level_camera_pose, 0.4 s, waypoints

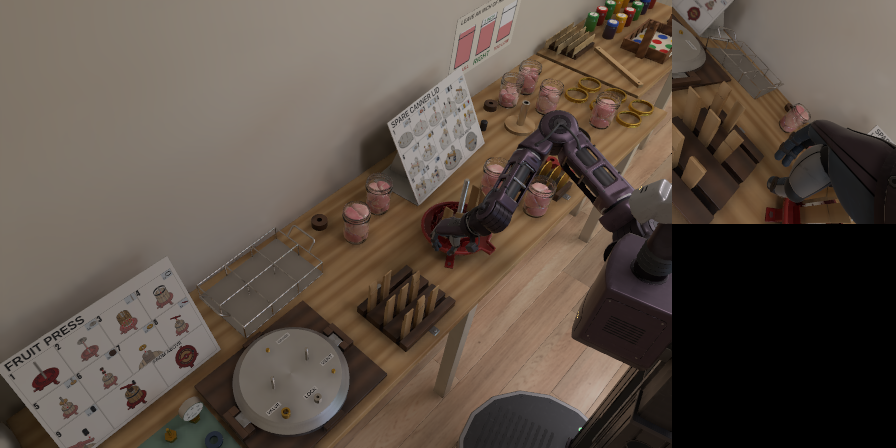R 281 1133 950, 0 100 0, -80 0 60, 20, tips 12 23 104, 20 56 106, 6 56 105, -8 33 56, -18 33 50. Base. Camera 1331, 0 74 68, 100 0 0
R570783488500600500420500560020t500500500i500500500m500500500r500500500l500500500 B500500500

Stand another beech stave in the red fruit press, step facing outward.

B492606445
